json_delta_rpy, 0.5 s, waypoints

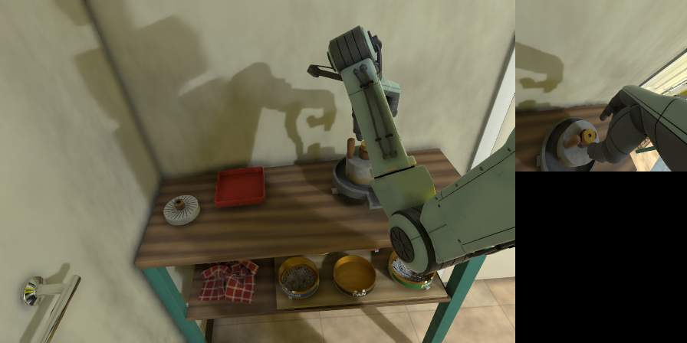R 439 -393 210, 0 0 -100, -13 -99 0, 33, tips 19 20 149, 19 91 150, 8 52 90, -13 48 80. Base. Camera 190 276 647, 55 -56 -62, -78 -61 -14

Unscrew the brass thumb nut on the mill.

{"arm": {"position": {"x": -0.2, "y": -0.9, "z": -47.6}, "rotation": {"roll": 0.0, "pitch": 0.0, "yaw": 0.1}, "grip": 0.19, "thumb": {"thumb_x": 0.0, "thumb_y": 7.7, "thumb_z": 0.0}, "index": {"index_x": 0.1, "index_y": -6.4, "index_z": 0.0}, "middle": {"middle_x": 0.0, "middle_y": 0.1, "middle_z": 0.4}, "ring": {"ring_x": 0.8, "ring_y": 0.0, "ring_z": -0.4}}}
